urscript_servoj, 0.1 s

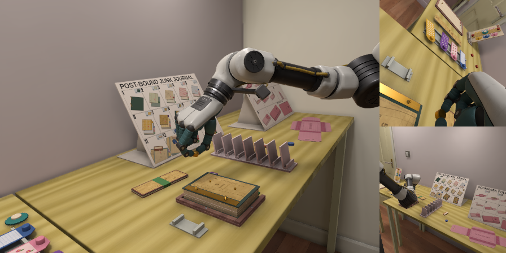R joints 6 37 101 49 -63 -33, 490 -374 879, 18 -12 -98, 81 58 8, 3, tips 18 34 106, 18 58 108, 6 45 64, -10 43 57, -22 41 52. Torso joints 393. Base. Camera 541 181 1092, -8 -97 -25, -99 10 -5
servoj([0.1091, 0.6411, 1.7711, 0.8566, -1.0992, -0.5776])
rq_move(247)
set_thumb([0.018, 0.034, 0.106])
set_index([0.018, 0.058, 0.108])
set_middle([0.006, 0.045, 0.064])
set_ring([-0.010, 0.043, 0.057])
set_little([-0.022, 0.041, 0.052])
set_torso([0.393])
set_base([0.000, 0.000, 0.0000])

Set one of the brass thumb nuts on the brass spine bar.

servoj([0.2098, 0.5301, 1.6555, 0.8905, -1.2500, -0.7145])
rq_move(255)
set_thumb([0.019, 0.040, 0.103])
set_index([0.020, 0.050, 0.104])
set_middle([0.006, 0.045, 0.063])
set_little([-0.021, 0.041, 0.051])
set_base([0.000, 0.000, -0.0001])
